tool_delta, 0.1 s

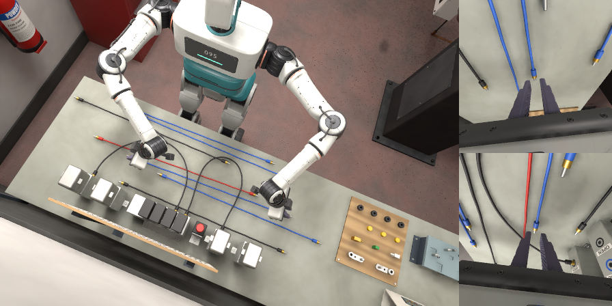R -257 1184 367, -48 86 16, -31 0 -95, 21. L 376 1185 148, 48 86 -16, 31 0 95, 21. Base. Camera 1241, 11 94 31, 99 -12 0

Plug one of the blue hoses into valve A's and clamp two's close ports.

R503500505 L503500506500501501500 B500500500
